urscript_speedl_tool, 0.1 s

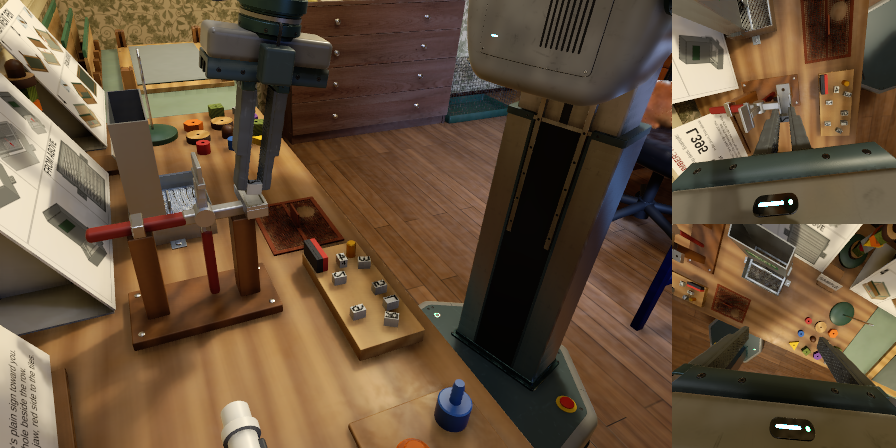R -225 105 866, 0 100 0, -66 0 75, 128. L -92 264 501, -16 98 -7, 91 17 39, 17. Base. Camera 452, 2 55 84, 100 -3 0

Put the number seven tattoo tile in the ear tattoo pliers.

speedl(in_tool([0.000, 0.000, 0.000, 0.00, 0.00, 0.00]), a=5) # right
rq_move(0) # right
speedl(in_tool([-0.005, 0.001, 0.015, 0.00, 0.00, 0.00]), a=5) # left
rq_move(254) # left
set_base([0.000, 0.000, 0.00])
